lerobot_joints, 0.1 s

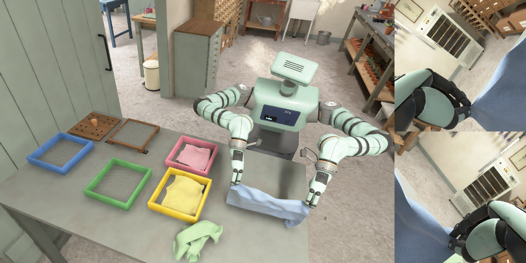R joints 108 55 -61 81 84 -83 69, 724 -135 211, 24 0 -97, 96 14 24, 0, tips 13 36 102, 18 46 105, 4 46 103. L joints 113 54 -69 81 86 -79 69, 722 115 210, 24 0 -97, -96 17 -24, 0, tips 13 -38 102, 18 -47 105, 3 -42 103. Torso joints 113. Base. Camera 1267 -119 858, -74 -22 -63, -32 94 4
{"right_j1.pos": 108.0, "right_j2.pos": 54.6, "right_j3.pos": -61.4, "right_j4.pos": 81.4, "right_j5.pos": 84.1, "right_j6.pos": -83.2, "right_j7.pos": 69.4, "right_grip.pos": 0, "right_thumb_x.pos": 13.0, "right_thumb_y.pos": 35.8, "right_thumb_z.pos": 102.3, "right_index_x.pos": 18.3, "right_index_y.pos": 46.1, "right_index_z.pos": 104.9, "right_middle_x.pos": 3.9, "right_middle_y.pos": 45.9, "right_middle_z.pos": 103.4, "left_j1.pos": 112.6, "left_j2.pos": 54.0, "left_j3.pos": -68.6, "left_j4.pos": 81.0, "left_j5.pos": 85.9, "left_j6.pos": -78.7, "left_j7.pos": 69.3, "left_grip.pos": 0, "left_thumb_x.pos": 12.5, "left_thumb_y.pos": -38.2, "left_thumb_z.pos": 102.0, "left_index_x.pos": 18.1, "left_index_y.pos": -47.1, "left_index_z.pos": 104.6, "left_middle_x.pos": 3.4, "left_middle_y.pos": -41.8, "left_middle_z.pos": 103.2, "t1.pos": 113.0, "forward.pos": 0.0, "left.pos": 0.0, "turn_left.pos": 0.0}

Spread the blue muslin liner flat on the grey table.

{"right_j1.pos": 109.3, "right_j2.pos": 54.4, "right_j3.pos": -60.4, "right_j4.pos": 80.1, "right_j5.pos": 82.7, "right_j6.pos": -82.2, "right_j7.pos": 67.5, "right_grip.pos": 0, "right_thumb_x.pos": 14.1, "right_thumb_y.pos": 43.0, "right_thumb_z.pos": 99.4, "right_index_x.pos": 17.4, "right_index_y.pos": 38.4, "right_index_z.pos": 101.9, "right_middle_x.pos": 3.9, "right_middle_y.pos": 46.2, "right_middle_z.pos": 103.1, "left_j1.pos": 114.0, "left_j2.pos": 53.6, "left_j3.pos": -67.6, "left_j4.pos": 79.1, "left_j5.pos": 85.2, "left_j6.pos": -78.3, "left_j7.pos": 67.1, "left_grip.pos": 0, "left_thumb_x.pos": 13.9, "left_thumb_y.pos": -43.7, "left_thumb_z.pos": 100.1, "left_index_x.pos": 17.6, "left_index_y.pos": -40.4, "left_index_z.pos": 102.3, "left_middle_x.pos": 3.4, "left_middle_y.pos": -41.0, "left_middle_z.pos": 102.8, "t1.pos": 113.0, "forward.pos": -0.2, "left.pos": -0.2, "turn_left.pos": 0.0}
